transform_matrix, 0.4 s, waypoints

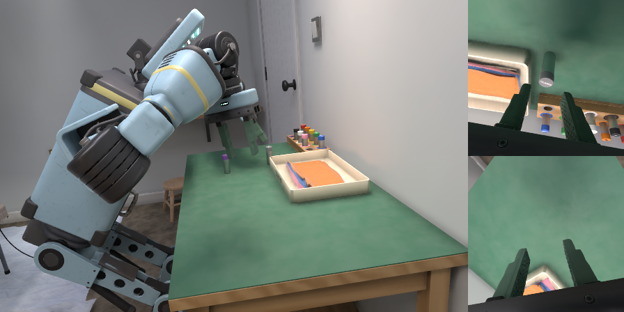R 398 -407 986, 14 -7 -99, -87 47 -16, 45. L 518 41 904, 48 -5 -88, 11 99 0, 40. Base. Camera 331 -1109 1178, 7 96 -27, 99 -10 -11
right matrix: -0.476 -0.868 0.140 0.398 -0.879 0.471 -0.072 -0.407 -0.004 -0.158 -0.987 0.986; gripper: 0.045
left matrix: -0.872 0.112 0.477 0.518 0.101 0.994 -0.051 0.041 -0.479 0.004 -0.878 0.904; gripper: 0.040
base: 0.000 0.000 0.000

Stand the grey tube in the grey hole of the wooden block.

left matrix: -0.875 0.121 0.468 0.540 0.108 0.993 -0.055 0.039 -0.472 0.003 -0.882 0.856
